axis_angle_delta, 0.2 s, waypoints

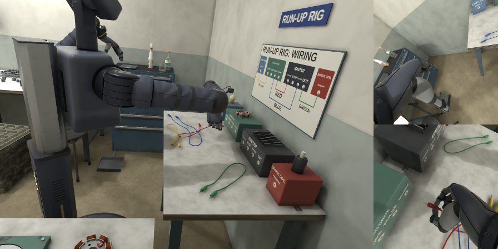R 634 -206 63, 48 13 -87, -54 -73 -41, 1, tips 18 35 106, 19 56 108, 7 45 63, -10 43 56, -22 41 51. L 365 489 318, 0 0 -100, -100 0 0, 96, tips 15 12 123, 21 -106 124, 4 -106 125, -13 -107 122, -28 -104 102. Base. Camera -234 -835 494, 65 66 -38, 74 -67 11

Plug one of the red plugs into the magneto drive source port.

right position: 1.0 -1.3 -0.9; rotation: 0.34 -0.41 -0.85 1.4; gripper: 0.0; thumb: 0.0 0.5 -0.2; index: 0.1 -0.5 -0.3; middle: 0.0 0.0 0.0; ring: 0.0 0.0 0.0; little: 0.1 0.0 0.0
left position: 0.0 0.0 0.0
base: 0.0 0.0 0.0
